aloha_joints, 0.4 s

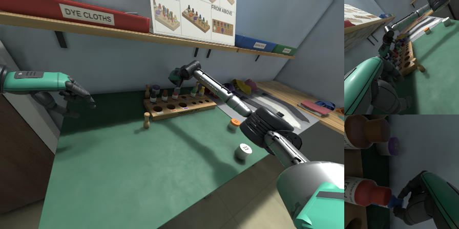R joints 93 48 -60 69 43 -51 -24, 798 -414 815, 37 -60 -71, 85 52 0, 5, tips 15 32 124, 16 61 125, 7 44 69, -10 40 61, -21 39 55. L joints 70 27 -26 96 92 -80 -38, 580 35 867, 5 -43 -90, -11 89 -43, 21, tips 15 -22 124, 15 -71 125, 6 -44 75, -10 -40 66, -22 -39 59. Torso joints 81. Base. Head -28 20. Camera 246 -44 1106, 64 -44 -62, -44 -88 17
[1.227, 0.471, -0.447, 1.673, 1.610, -1.397, -0.666, 0.21, 0.015, -0.022, 0.124, 0.015, -0.071, 0.125, 0.006, -0.044, 0.075, -0.010, -0.040, 0.066, -0.022, -0.039, 0.059, 1.624, 0.840, -1.050, 1.197, 0.758, -0.895, -0.411, 0.05, 0.015, 0.032, 0.124, 0.016, 0.061, 0.125, 0.007, 0.044, 0.069, -0.010, 0.040, 0.061, -0.021, 0.039, 0.055, 0.081, 0.000, 0.000, 0.000, -0.490, 0.350]

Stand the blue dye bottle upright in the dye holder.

[1.227, 0.471, -0.447, 1.674, 1.610, -1.397, -0.666, 0.22, 0.015, -0.023, 0.124, 0.015, -0.071, 0.125, 0.006, -0.044, 0.075, -0.010, -0.040, 0.066, -0.022, -0.039, 0.059, 1.627, 0.841, -1.048, 1.202, 0.759, -0.900, -0.411, 0.00, 0.016, 0.043, 0.121, 0.017, 0.051, 0.122, 0.007, 0.044, 0.064, -0.010, 0.041, 0.057, -0.021, 0.041, 0.051, 0.081, 0.000, 0.000, 0.000, -0.488, 0.350]
